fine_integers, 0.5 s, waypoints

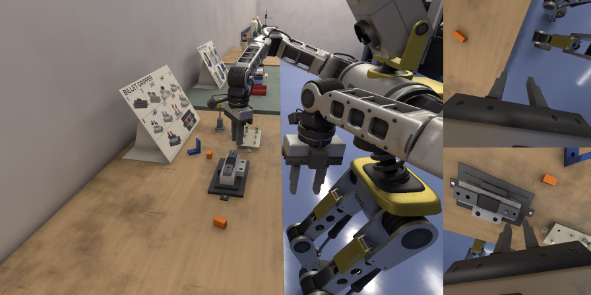R 427 -92 108, 0 0 -100, 42 -91 0, 23. L 290 230 152, 0 0 -100, -100 -1 0, 40. Base. Camera 466 697 507, 1 -88 -48, -100 -2 0
42664,-9223,10824,30672,6733,-73,2340,28951,22952,15206,22351,-22069,7,4032,0,0,0

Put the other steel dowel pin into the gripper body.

35701,-22007,7991,31157,3913,-22,2342,28939,22934,15204,22363,-22080,20,4032,16,-1,-1
